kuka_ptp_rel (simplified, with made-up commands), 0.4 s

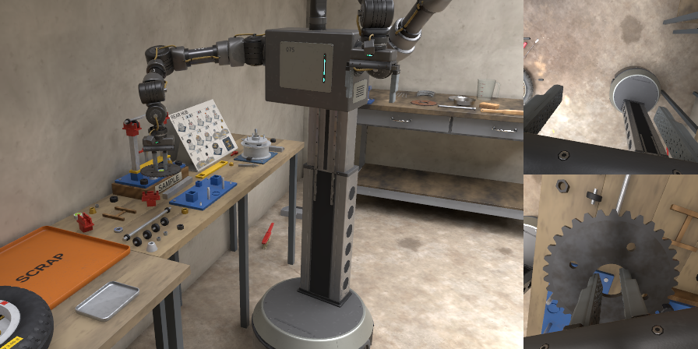R joints 83 56 -105 99 -70 -7 92, 480 -415 187, 1 1 -100, 65 -76 0, 22. L joints -27 139 38 112 -72 39 146, 451 373 541, 0 0 -100, 0 -100 0, 110. Torso joints 905. Base. Camera 1648 836 785, -77 -53 -35, -56 83 0

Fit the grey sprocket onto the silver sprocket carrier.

R: PTP_REL {A1 0.02, A2 0.09, A3 0.01, A4 0.13, A5 -0.01, A6 -0.05, A7 0.03}
R: GRIP(32.0)
L: PTP_REL {A1 0.05, A2 -0.04, A3 0.02, A4 0.09, A5 0.01, A6 -0.01, A7 0.07}
SET_base({forward -104.1, left 5.1, turn_left -5.76})
